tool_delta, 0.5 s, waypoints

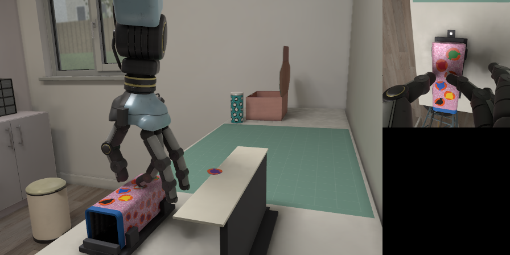R -121 234 622, -12 99 6, 92 13 -37, 21, tips 0 -34 176, 30 94 177, 0 10 177, -30 95 177. Camera 341, -1 22 98, 100 4 0

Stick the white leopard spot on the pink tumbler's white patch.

R500508500500500500502t500500500m500502502r500500500
